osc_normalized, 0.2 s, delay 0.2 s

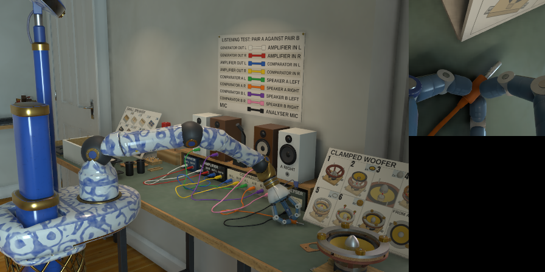R 628 -436 8, 11 -59 -80, -77 -55 30, 12, tips 0 -15 133, 10 6 130, -12 9 133. Base. Camera -591 -1372 642, 63 75 -20, 77 -64 0

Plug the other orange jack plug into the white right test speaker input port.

[0.000, 0.001, 0.036, -0.001, -0.001, 0.013, 1.00, 0.000, 0.011, -0.006, 0.000, 0.000, 0.000, 0.009, -0.014, -0.013, 0.000, 0.000, 0.000]
